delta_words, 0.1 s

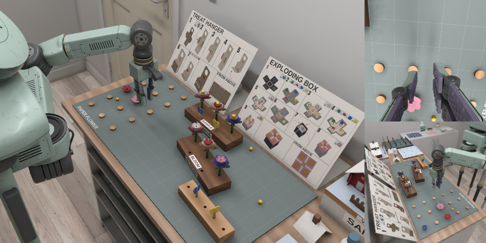R -120 849 1129, 0 100 0, -77 0 -64, 23. Base. Camera 955, 1 65 76, 100 -1 0

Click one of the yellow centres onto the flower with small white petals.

R left 40 down 16 away 37 ccw 4 B500500500
